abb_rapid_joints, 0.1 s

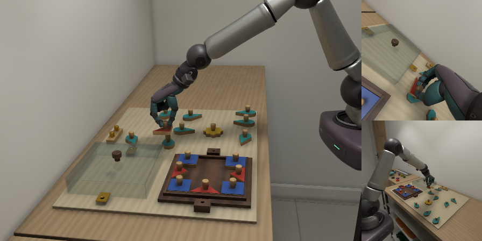R joints 9 33 4 88 -12 23 14, 663 -56 109, 0 0 -100, 98 -18 0, 10, tips 15 32 124, 24 57 125, 6 57 125, -10 40 60, -21 40 54. Torso joints 643. Base. Camera 684 1126 626, -6 -92 -40, -100 8 -4
MoveAbsJ [8.9,32.5,4.1,87.9,-11.9,23.2,13.6], vmax, fine, tool0;
g_MoveTo 10.0;
Set_thumb [15.3,31.7,124.1];
Set_index [23.6,56.8,125.1];
Set_middle [6.2,56.6,125.3];
Set_ring [-9.6,40.1,60.4];
Set_little [-21.0,39.5,54.2];
Set_torso [643.2];
Set_base [0.0,0.0,0.0];

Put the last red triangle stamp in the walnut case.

MoveAbsJ [-11.4,26.5,-11.3,96.5,-27.1,27.1,50.1], vmax, fine, tool0;
g_MoveTo 0.0;
Set_thumb [16.3,43.7,121.1];
Set_index [22.8,52.6,123.6];
Set_middle [6.2,50.6,123.3];
Set_ring [-9.7,41.1,57.4];
Set_little [-21.0,40.5,52.3];
Set_base [-0.1,0.0,0.0];
